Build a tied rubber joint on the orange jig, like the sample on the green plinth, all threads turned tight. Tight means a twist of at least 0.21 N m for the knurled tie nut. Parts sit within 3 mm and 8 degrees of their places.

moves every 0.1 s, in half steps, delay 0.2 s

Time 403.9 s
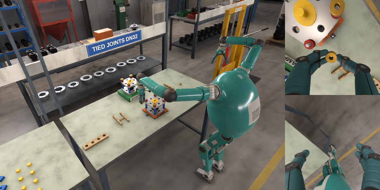C535 R690721710500600500600500498121t500430645i512568646m488568647e754664673 L492739576500600500489500401018t500517643i512482645m488481645e541687520

L504502520500484500500
L503500510502492499500
L500500504
hold
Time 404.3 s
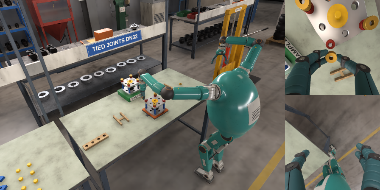C535 R690721710500600500600500498121t500430645i512568646m488568647e754664673 L494738587500600500513500401018t500517643i512482645m488481645e538689527

hold
hold
hold
L517500502
L531502506t500473486m500525489
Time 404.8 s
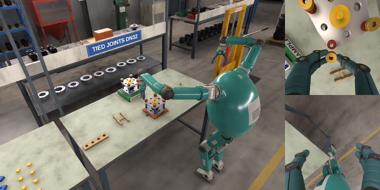C535 R690721710500600500600500498121t500430645i512568646m488568647e755664673 L494738588500600500514500401018t500517643i512482645m488481645e538689527

L531506506
L523510504
L513512502
L505514502
